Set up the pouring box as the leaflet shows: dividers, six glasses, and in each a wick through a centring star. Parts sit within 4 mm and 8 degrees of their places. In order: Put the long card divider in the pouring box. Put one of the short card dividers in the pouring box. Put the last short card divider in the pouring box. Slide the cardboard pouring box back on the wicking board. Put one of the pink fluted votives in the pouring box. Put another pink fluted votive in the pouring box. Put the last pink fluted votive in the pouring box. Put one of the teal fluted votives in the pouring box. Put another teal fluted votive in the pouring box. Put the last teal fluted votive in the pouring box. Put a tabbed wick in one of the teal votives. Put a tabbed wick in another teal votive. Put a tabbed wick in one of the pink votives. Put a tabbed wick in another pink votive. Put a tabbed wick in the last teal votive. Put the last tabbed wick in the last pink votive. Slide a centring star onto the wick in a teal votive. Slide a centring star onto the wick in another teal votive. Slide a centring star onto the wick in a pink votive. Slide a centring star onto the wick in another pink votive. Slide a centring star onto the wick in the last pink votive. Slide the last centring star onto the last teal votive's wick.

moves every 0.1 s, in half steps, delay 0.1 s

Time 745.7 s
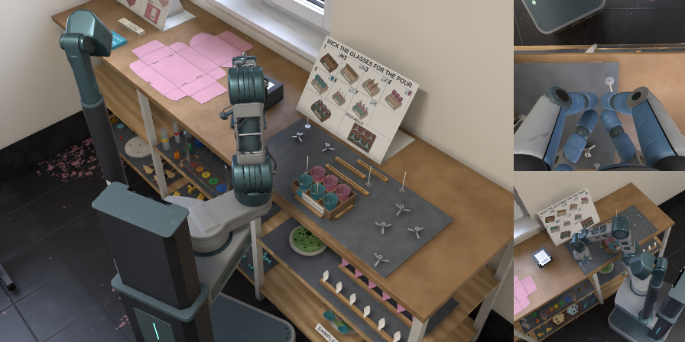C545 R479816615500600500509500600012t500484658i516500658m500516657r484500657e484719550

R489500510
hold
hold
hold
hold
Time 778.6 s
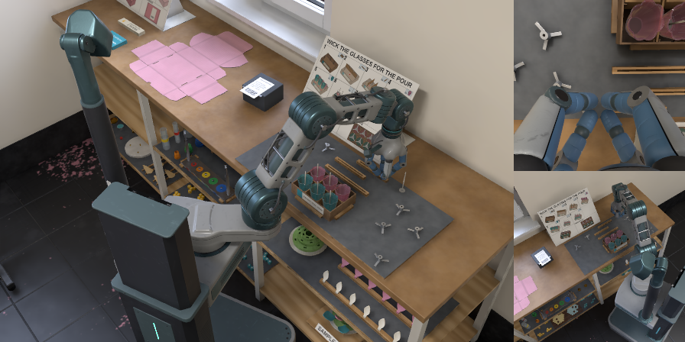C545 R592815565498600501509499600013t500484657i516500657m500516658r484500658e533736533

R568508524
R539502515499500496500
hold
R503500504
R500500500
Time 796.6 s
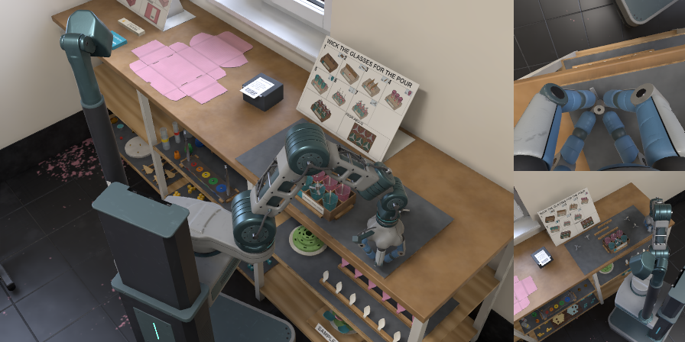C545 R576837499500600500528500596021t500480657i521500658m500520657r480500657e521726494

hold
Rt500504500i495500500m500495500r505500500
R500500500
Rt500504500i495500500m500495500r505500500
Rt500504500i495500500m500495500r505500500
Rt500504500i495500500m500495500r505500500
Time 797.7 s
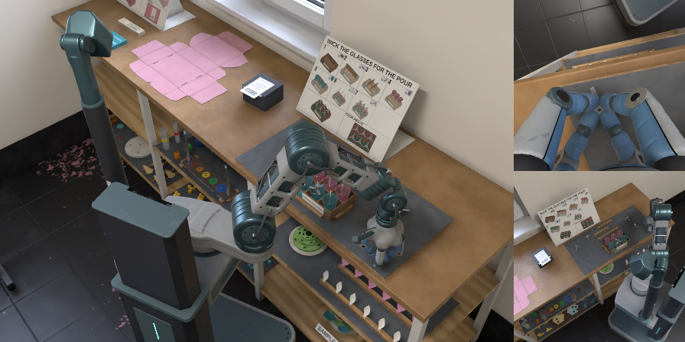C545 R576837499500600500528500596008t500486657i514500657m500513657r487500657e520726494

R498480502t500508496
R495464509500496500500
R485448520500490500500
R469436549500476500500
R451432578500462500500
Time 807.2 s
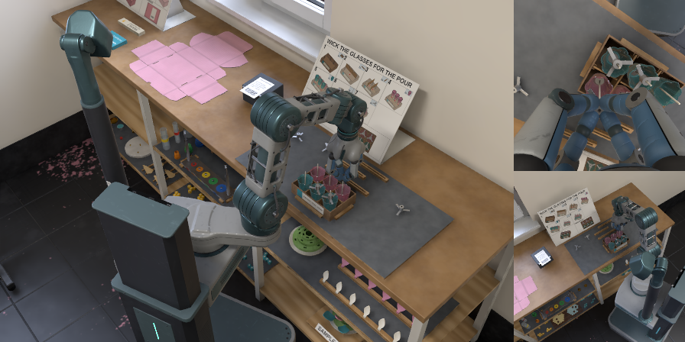C545 R555814558500600500458500591007t500487657i513500656m500514658r486500657e504719516

R502546498e518506510
R502544500e516506510
R500532500
R500520498
hold
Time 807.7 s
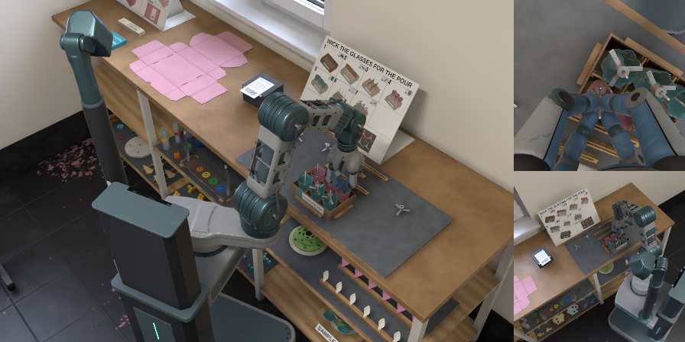C545 R555823558500600500459500591007t500487657i513500656m500514658r486500657e508721518

R500502500
R500502500
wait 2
R500504500t500505498i493500497m500492496r508500496
Rt500499500i501500500m500499500r501500500
Rt500498500i502500500m500502500r498500500
R500498500t500496500i504500500m500504500r496500500
R500480500t500494500i506500500m500507500r494500500
R502458500t500494500i506500500m500506499
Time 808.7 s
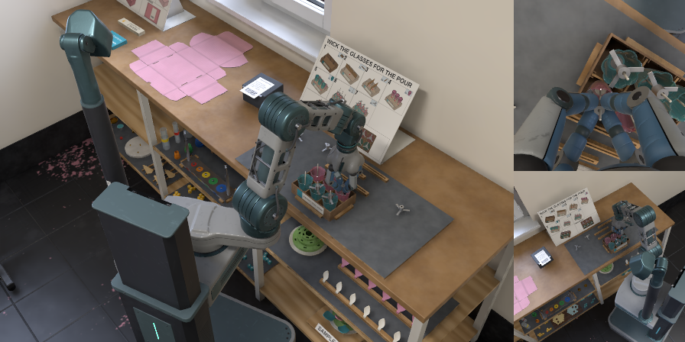C545 R555823558500600500459500591014t500484658i516500657m500517658r483500657e507720518

R510440497t500497500i503500500m500503499r497500500
R525436494
R559464487500496500500
R592500478498494500500
R617536473498494500500
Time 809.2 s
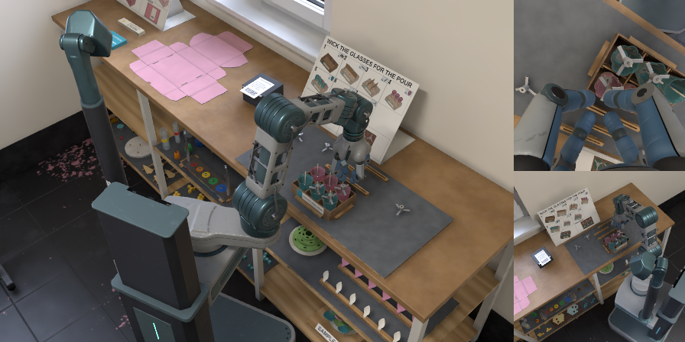C545 R563811556501600500457500590022t500479658i521500657m500521657r479500657e510721517

R627558471500494500500
R629570469502494500500
R621572472502494498500
R592558478500494498500
R559538487
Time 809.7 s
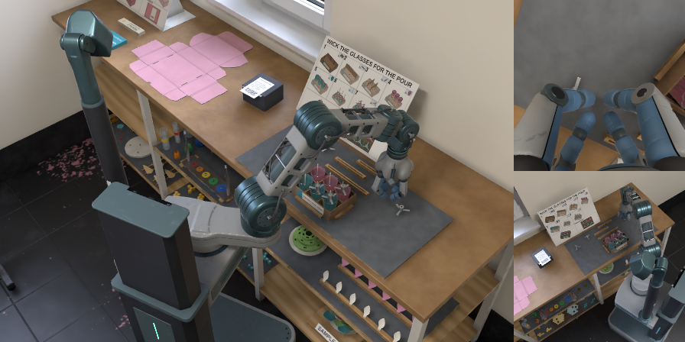C545 R595827548499600500452499588022t500479658i521500657m500521657r479500657e535736523

R529518494
hold
hold
hold
R500508500
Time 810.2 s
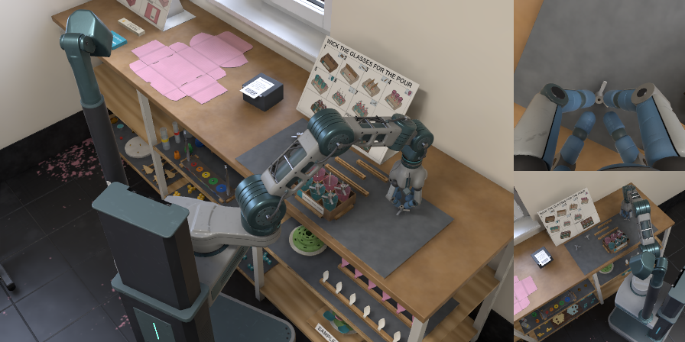C545 R600830547500600500451500587022t500479658i521500657m500521657r479500657e537739523

R500516502
R500526502
R500532500
R500528500
R500518500
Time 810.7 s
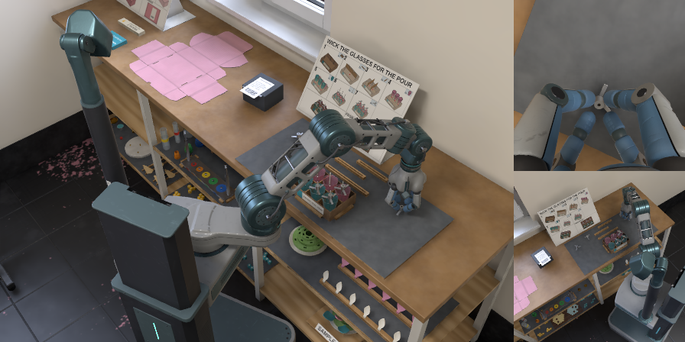C545 R600836547500600500451500587022t500479658i521500657m500521657r479500657e539741524

R500508500
hold
hold
hold
Rt500505500i496500501m500496501r505500500
hold
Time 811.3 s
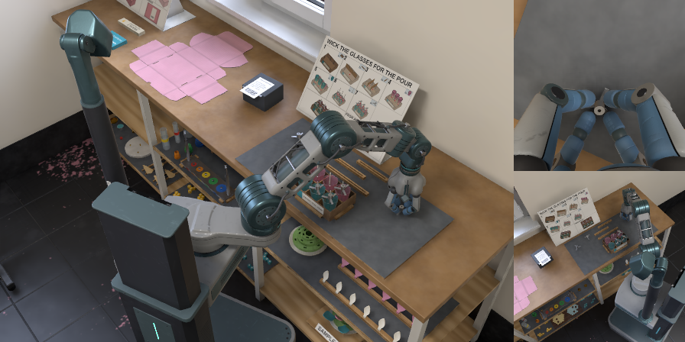C545 R600838547500600500451500587021t500480658i520500657m500520657r480500657e539741524

Rt500506500i496500500m500495500r505500500
Rt500506500i494500500m500494500r505500500
Rt500506500i494500500m500494500r505500500
Rt500501500i495500500m500499500r503500500
Rt500504497i495500497m500493496r506500497
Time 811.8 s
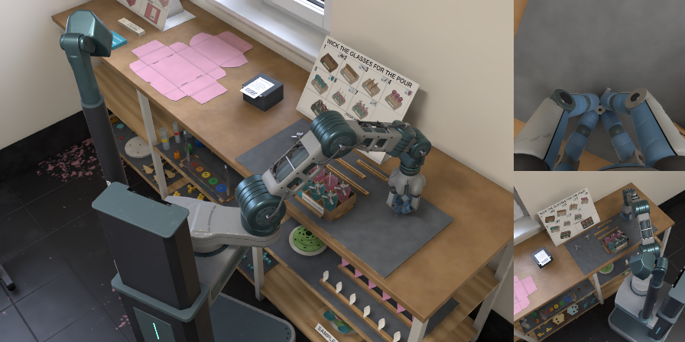C545 R600837547500600500451500587010t500487659i515500659m500516659r485500659e539741524

Rt500508495i489500493m500487492r511500493
Rt500511493i485500490m500483490r516500490
Rt500511494r515500491
R500494500t500510495i486500492r514500492
R500486500
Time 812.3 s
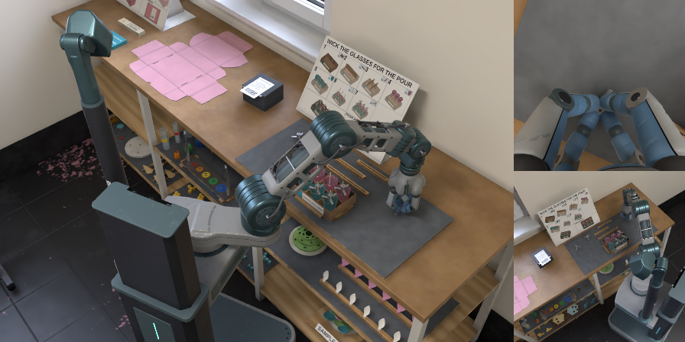C545 R600837547500600500451500587007t500488657i514500657m500514657r487500657e539741524

R494472503500498500500
R485456506500494500500
R462442516500482500500e462468487
R431434526500468500500
R402430535500458500500
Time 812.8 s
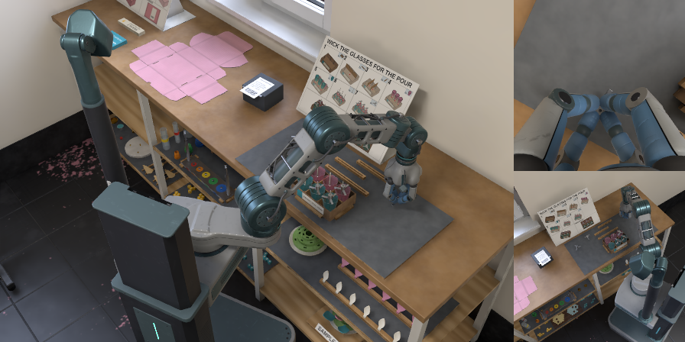C545 R593825550500600500441500580007t500488657i514500657m500514657r487500657e531734522

R385430543500450500500
R377436546500446502500
R377446546500444502500
R379460546498446502500
R381478544498448502500
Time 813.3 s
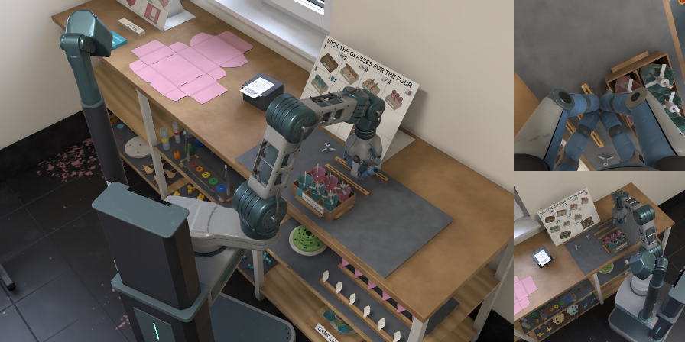C545 R562810562502600500410501544007t500488657i514500657m500514657r487500657e509721518

R400490537498456502500
R431498526500468502500
R462500516501482504500
R485500506
R496500503
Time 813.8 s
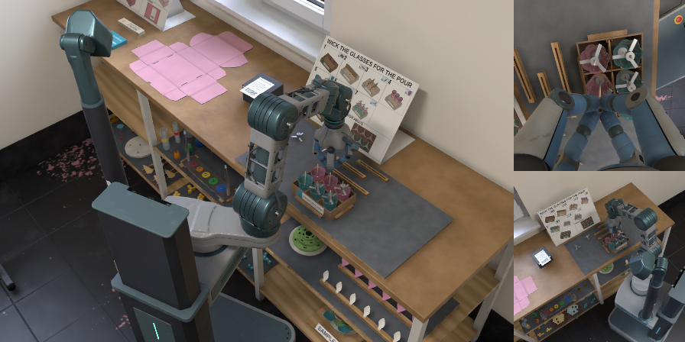C545 R546809568500600500402500521007t500488657i514500657m500514657r487500657e501719516

hold
hold
R500502500500492500500
R500504500500484500500
R500510502500478500500
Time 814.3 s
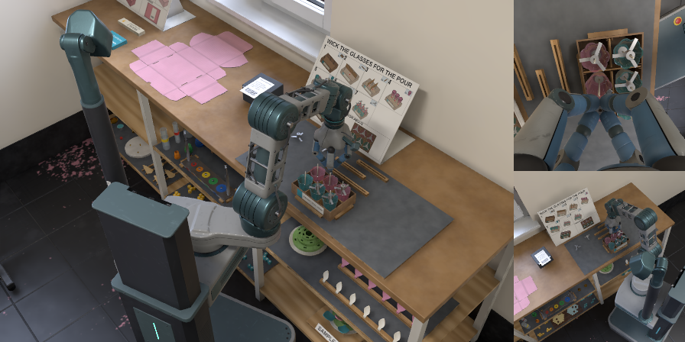C545 R546809568500600500401500516007t500488657i514500657m500514657r487500657e502719516

R500518502500476500500
R500530502500482500500
R500542500
R502548500
R504548499
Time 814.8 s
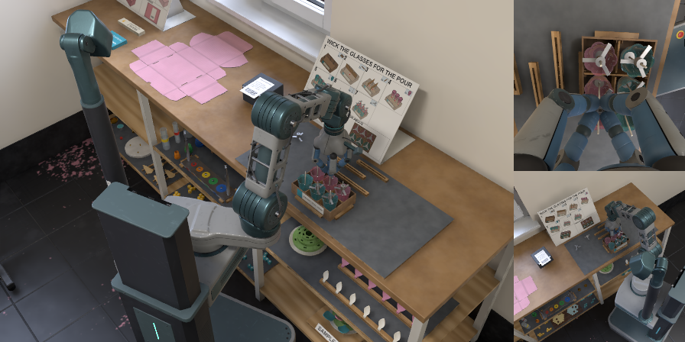C545 R546818568500600500400500503007t500488657i514500657m500514657r487500657e504720519

R502538500
R500524500
R500512500
hold
hold
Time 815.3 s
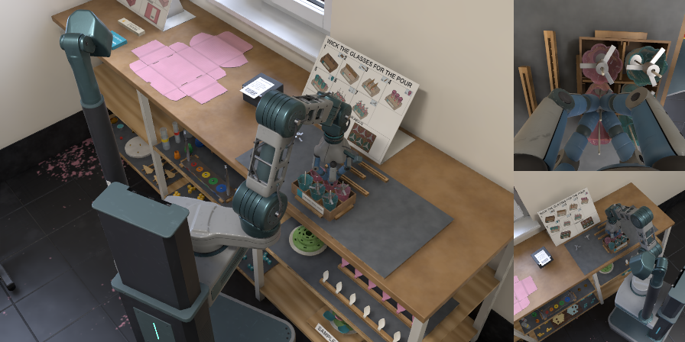C545 R546824568500600500400500504009t500487657i514500657m500515658r486500657e506721521

Rt500507496i489500494m500488494r511500494
R500502500t500502499i496500498m500496498r504500498
Rt500499500i501500500m500501500r499500500
R500498500t500497500i503500500m500503500r497500500
R500480500t500495500i505500500m500505500r495500500
R500458500t500493500i506500500m500506500r494500500
R498448500t500495500i504500500m500503500r496500500
R499452508500498500500
R502472530
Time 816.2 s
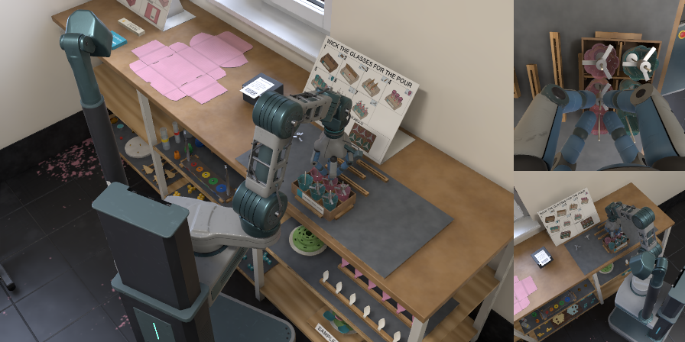C545 R546815568500600501400500503022t500479657i521500657m500521658r480500657e503720518

R503492558
R504512592498498500500
R506526620500496500500e534532594
R506542633500496500500e536542608
R505554633500496498500e531550615
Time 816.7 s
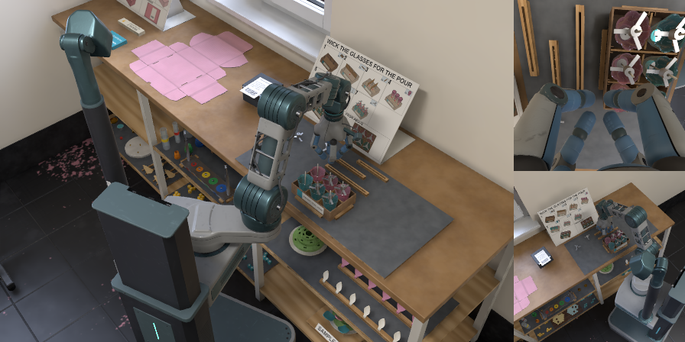C545 R548817590500600500400500501022t500479657i521500657m500521658r480500657e510726538

R505558631502496498500
R504556623502496498500
R504540592
R503526560
R502510526
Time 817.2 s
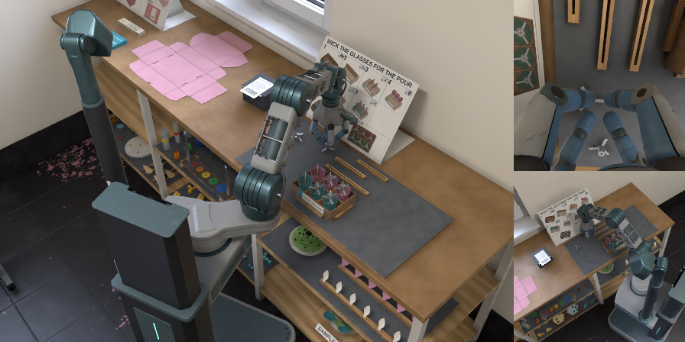C545 R549829619500600499400500498022t500479657i521500657m500521658r480500657e515738563

hold
R502500500
R500500500
hold
R500504500
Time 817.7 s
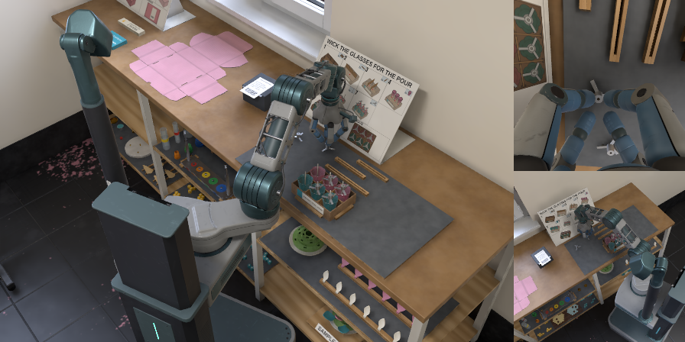C545 R549830621501600500400501498022t500479657i521500657m500521658r480500657e515739563

R502510500
R502520500500498502500
R500530500
R500532500500500500500
R500524500
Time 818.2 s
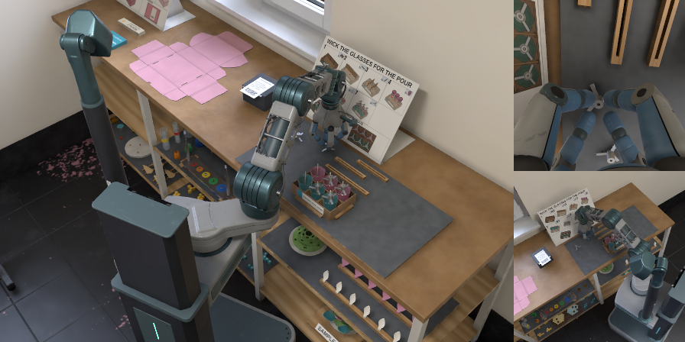C545 R549836621500600500400500497022t500479657i521500657m500521658r480500657e516741565

R500512500
R500504500
hold
R500500500
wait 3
Rt500504500i496500500m500495500r504500500
hold
